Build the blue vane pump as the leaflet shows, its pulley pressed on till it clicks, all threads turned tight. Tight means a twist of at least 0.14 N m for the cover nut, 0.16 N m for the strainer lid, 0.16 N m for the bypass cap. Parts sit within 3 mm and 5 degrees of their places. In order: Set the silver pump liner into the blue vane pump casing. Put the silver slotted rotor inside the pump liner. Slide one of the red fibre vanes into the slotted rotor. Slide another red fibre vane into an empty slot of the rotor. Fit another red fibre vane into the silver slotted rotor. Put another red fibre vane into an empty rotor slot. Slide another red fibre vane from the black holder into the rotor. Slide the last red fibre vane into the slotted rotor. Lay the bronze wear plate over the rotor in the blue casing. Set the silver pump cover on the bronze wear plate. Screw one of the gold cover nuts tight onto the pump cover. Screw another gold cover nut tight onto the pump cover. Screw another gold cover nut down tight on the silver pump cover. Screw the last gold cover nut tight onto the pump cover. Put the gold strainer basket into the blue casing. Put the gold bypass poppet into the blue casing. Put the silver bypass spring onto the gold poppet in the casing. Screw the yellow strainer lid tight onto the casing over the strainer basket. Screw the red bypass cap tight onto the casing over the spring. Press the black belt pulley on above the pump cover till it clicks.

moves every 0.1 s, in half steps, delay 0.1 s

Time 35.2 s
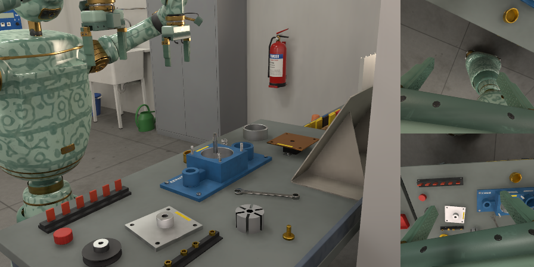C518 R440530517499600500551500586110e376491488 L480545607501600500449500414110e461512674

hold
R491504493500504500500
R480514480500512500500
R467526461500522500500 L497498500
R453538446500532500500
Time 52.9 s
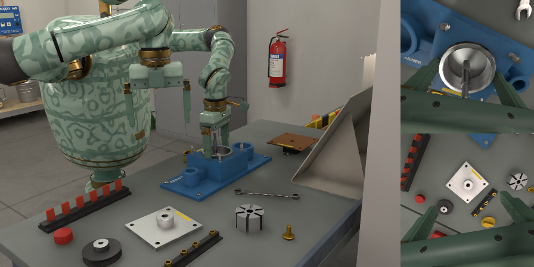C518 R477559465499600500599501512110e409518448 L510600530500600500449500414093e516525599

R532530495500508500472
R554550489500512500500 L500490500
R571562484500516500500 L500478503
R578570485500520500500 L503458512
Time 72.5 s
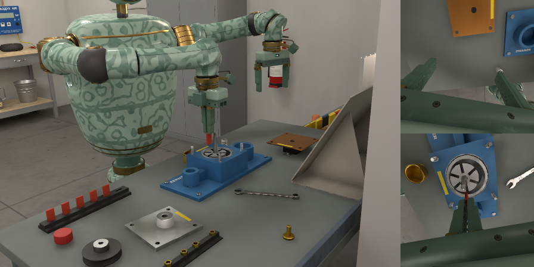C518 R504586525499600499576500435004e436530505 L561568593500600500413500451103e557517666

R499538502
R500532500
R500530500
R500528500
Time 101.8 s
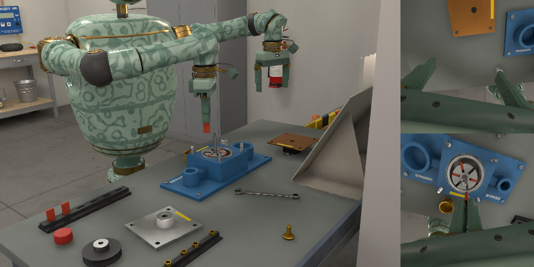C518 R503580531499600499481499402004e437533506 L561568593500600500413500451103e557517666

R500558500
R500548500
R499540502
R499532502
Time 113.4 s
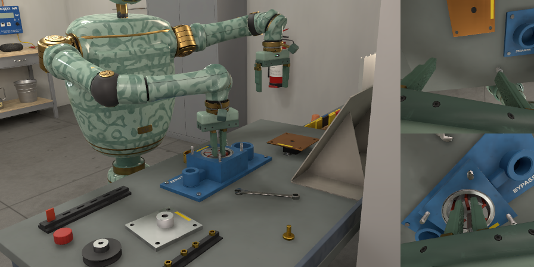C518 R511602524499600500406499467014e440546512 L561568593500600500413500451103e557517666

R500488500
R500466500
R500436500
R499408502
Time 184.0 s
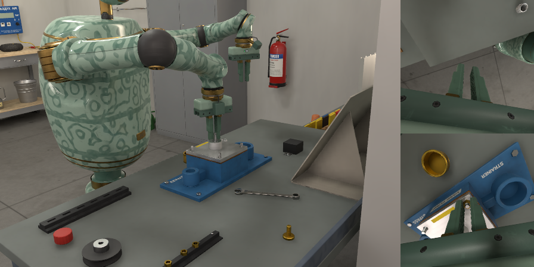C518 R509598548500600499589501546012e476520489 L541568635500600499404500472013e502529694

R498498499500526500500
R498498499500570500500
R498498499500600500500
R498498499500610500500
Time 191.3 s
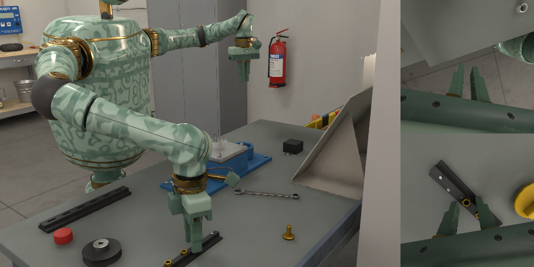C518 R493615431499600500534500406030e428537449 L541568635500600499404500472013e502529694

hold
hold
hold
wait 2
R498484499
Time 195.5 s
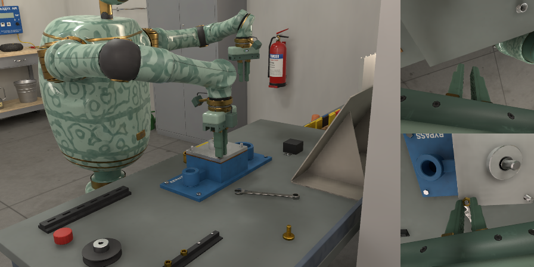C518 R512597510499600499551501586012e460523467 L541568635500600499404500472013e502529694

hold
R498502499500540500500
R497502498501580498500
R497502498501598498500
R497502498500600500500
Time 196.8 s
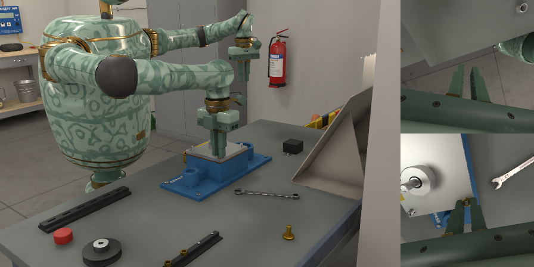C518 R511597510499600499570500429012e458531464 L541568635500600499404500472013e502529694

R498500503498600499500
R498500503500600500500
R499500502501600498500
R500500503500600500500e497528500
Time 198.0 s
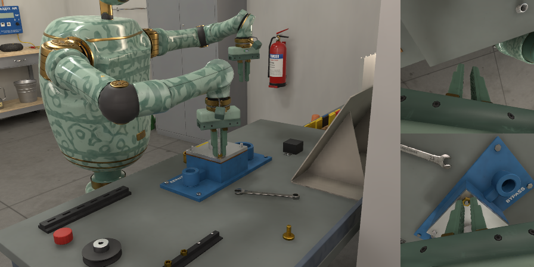C518 R511597512499600500401499485012e457545466 L541568635500600499404500472013e502529694

R502500497500598500500
R502500497500600500500e500506503
R502500497498600499500
R501500496498592499500
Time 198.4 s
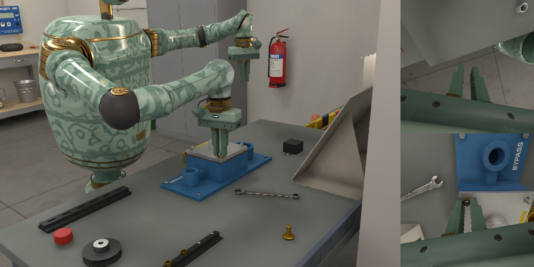C518 R512597512499600500416500554012e457549467 L541568635500600499404500472013e502529694

R501500496500558500500
R500500497500522500500
hold
hold
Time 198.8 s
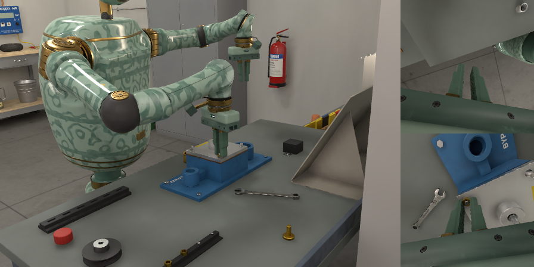C518 R512597512499600500440500580012e456551468 L541568635500600499404500472013e502529694

R498500499500498500510
hold
hold
hold
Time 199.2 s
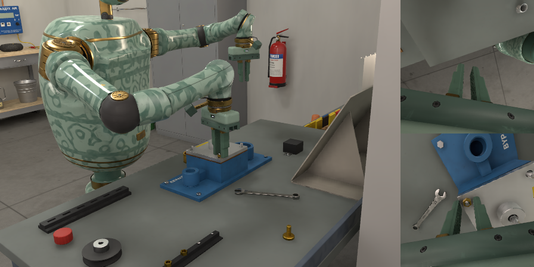C518 R512597512499600500440500580022e456551468 L541568635500600500404500472013e502529694

hold
R497500498
R494502495500492500500
R495502496500456500500
R497500500500416500500
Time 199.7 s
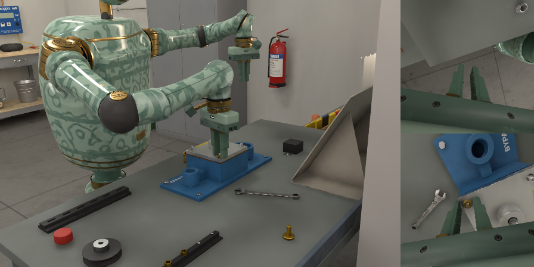C518 R512597511499600500438500579022e456551467 L541568635500600499404500472013e502529694

R499498502500394500500
R497500500500390500500
R498500499500390500500
R500498500500390500500
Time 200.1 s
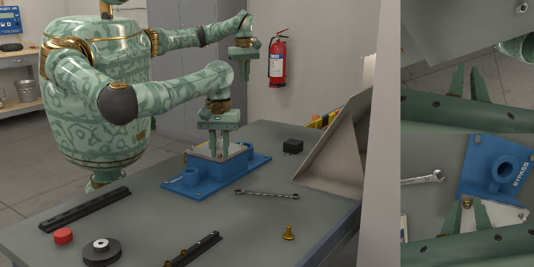C518 R511598511499600499401499511022e456546466 L541568635500600499404500472013e502529694

R500498500500390500500
R499498502500390500500
R499498502501390498500
R500498500501390498500
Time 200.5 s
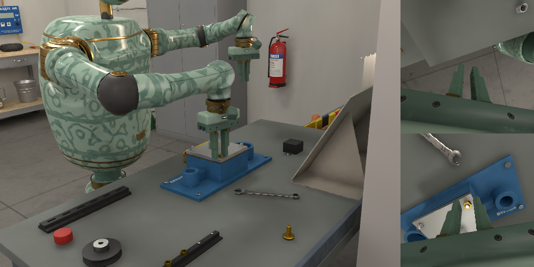C518 R511598511499600499423499436022e457540465 L541568635500600499404500472013e502529694

R498500499500390500500
R500500500500390500500
R499498502500390500500
R499498502500390500500
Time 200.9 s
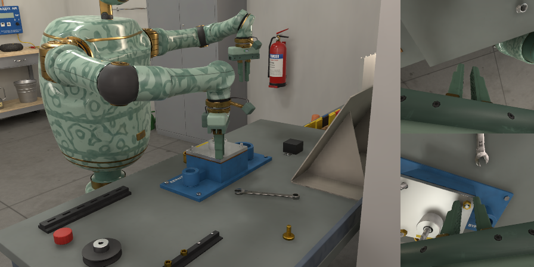C518 R511598511499600499493499400022e458535465 L541568635500600499404500472013e502529694

R500498500500390500500
R500498500500390500500
R498500499500390500500
R497500500500390500500
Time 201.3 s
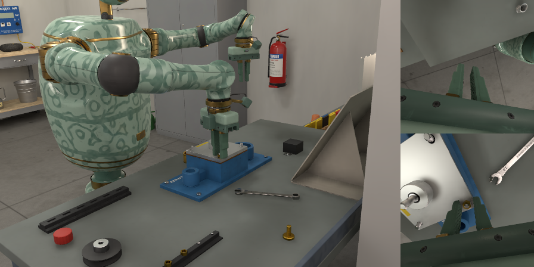C518 R511598511499600499567500426022e458530465 L541568635500600499404500472013e502529694

R499498502500390500500
R499498502500390500500
R500498500500390500500
R498500499500390500500
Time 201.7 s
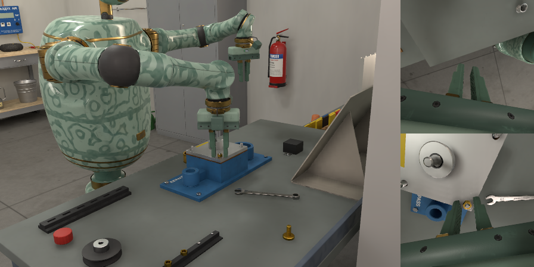C518 R511598511499600499600501497022e459525466 L541568635500600499404500472013e502529694

R500500500500390500500
R500498500500390500500
R500498500499390502500
R500500500499398502500
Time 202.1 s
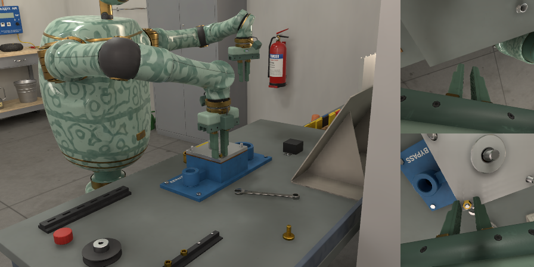C518 R511598511500600499571501570022e459522466 L541568635500600499404500472013e502529694

R499498502500434500500
hold
R498498499
R498500499500500500478
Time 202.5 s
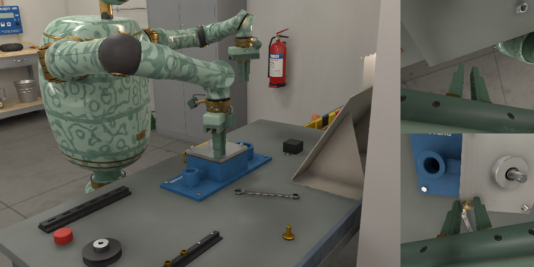C518 R511598511500600499539501592022e460520467 L541568635500600499404500472013e502529694

hold
hold
hold
R500498500500508500500
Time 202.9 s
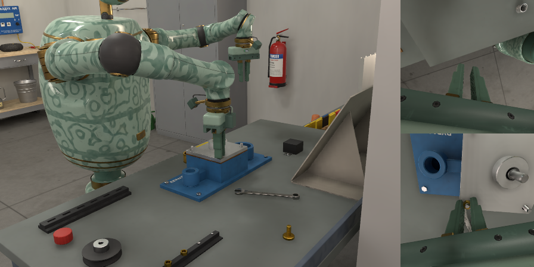C518 R511598511500600499539501592012e460520467 L541568635500600499404500472013e502529694

R500498500500546500500
R500498500500586500500
R500498500500606500500
R500498500500610500500
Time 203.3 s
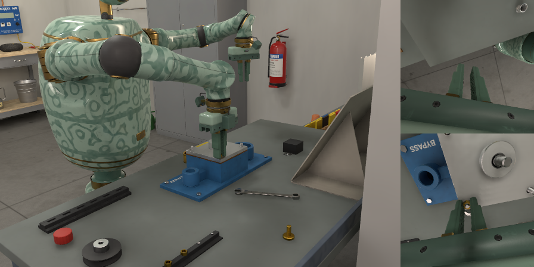C518 R511598511499600499573502568012e460521467 L541568635500600499404500472013e502529694

R500498500501610498500
R500498500501610498500
R500498500500608500500
R500498500500610500500
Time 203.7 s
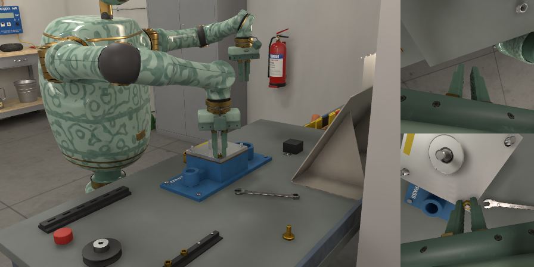C518 R511598511499600499600501505012e459524466 L541568635500600499404500472013e502529694

R500498500498610499500
R498498499498610499500
R498498499500610500500
R500498500500610500500
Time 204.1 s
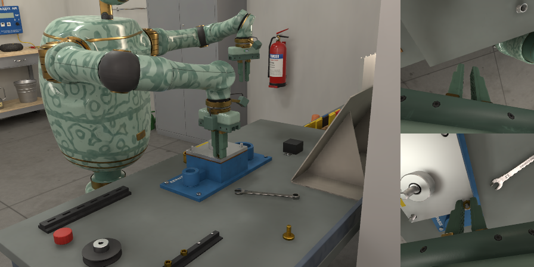C518 R511598511499600499566500425012e459528465 L541568635500600499404500472013e502529694

R500498500498610499500
R500498500498610499500
R500498500500610500500
R498498499500610500500
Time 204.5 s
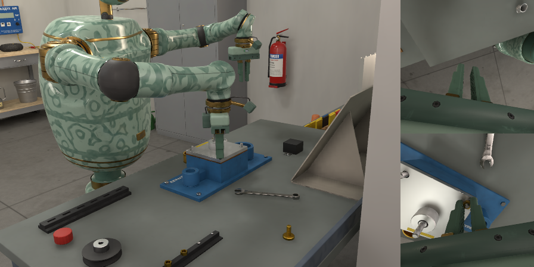C518 R511598511499600499491499400012e458533465 L541568635500600499404500472013e502529694

R498498499500610500500e494530498
R498498499498610499500
R498498499498610499500
R500498500500610500500
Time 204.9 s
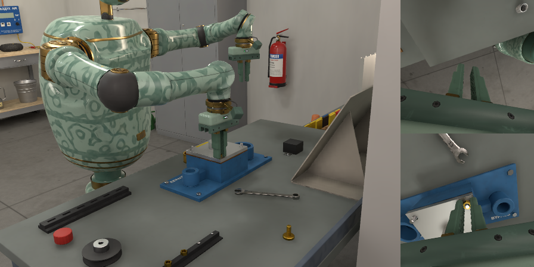C518 R511598511499600499422499437012e457538465 L541568635500600499404500472013e502529694

R500496500500612500500
R498496499500610500500
R498496499500610500500
R498496499500610500500
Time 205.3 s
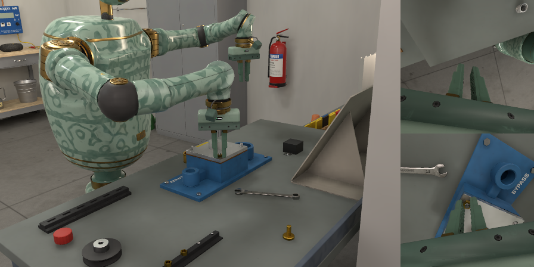C518 R511598511499600499401499513012e457544465 L541568635500600499404500472013e502529694

R498496499500610500500
R498496499500602500500
R498496499500566500500
R498496499500526500500
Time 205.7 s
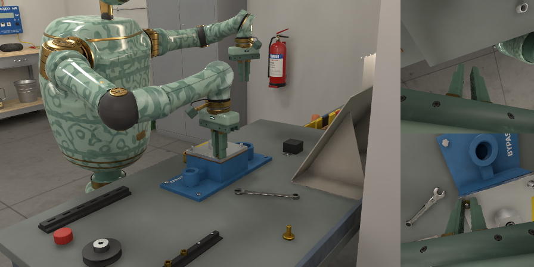C518 R511598511499600499431500573012e456549466 L541568635500600499404500472013e502529694

hold
hold
R500496497500498500510
hold
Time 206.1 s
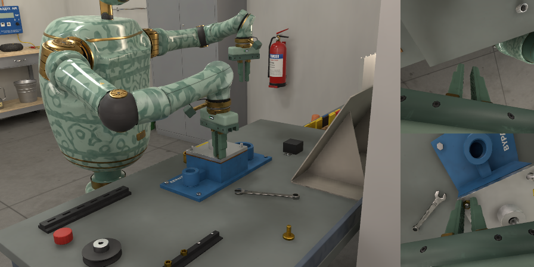C518 R511598511499600500441500580013e456550467 L541568635500600499404500472013e502529694

hold
hold
R499500502500492500500
R499500502500454500500
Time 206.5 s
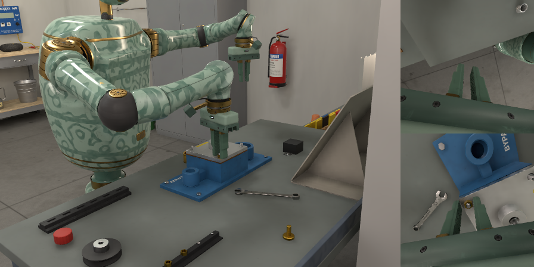C518 R511598511499600500440500580022e456550466 L541568635500600499404500472013e502529694

R499500502500414500500
R499498502498394499500
R499498502500390500500
R500498500500390500500
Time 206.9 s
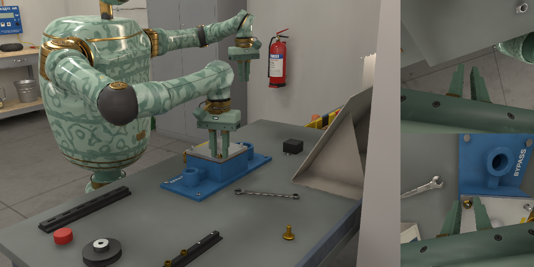C518 R511598511499600499405500531022e456546466 L541568635500600499404500472013e502529694

R500498500500390500500
R499498502500390500500
R499498502500390500500
R498500499500390500500
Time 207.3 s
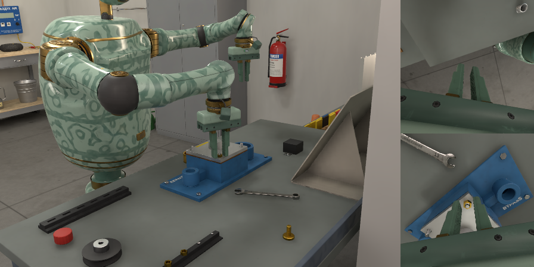C518 R511598511499600499412499452022e457540465 L541568635500600499404500472013e502529694

R498500499500390500500
R500498500500390500500
R499498502500390500500
R499498502500390500500
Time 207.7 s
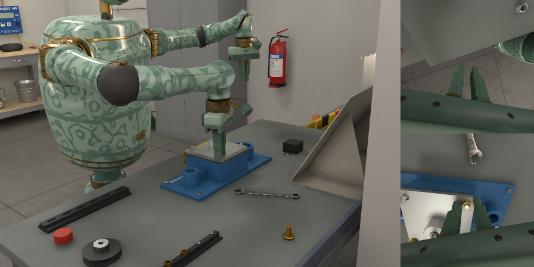C518 R511598511499600499464499407022e458535465 L541568635500600499404500472013e502529694

R499498502500392500500
R500498500502390501500
R498500499502390501500
R498500499500390500500
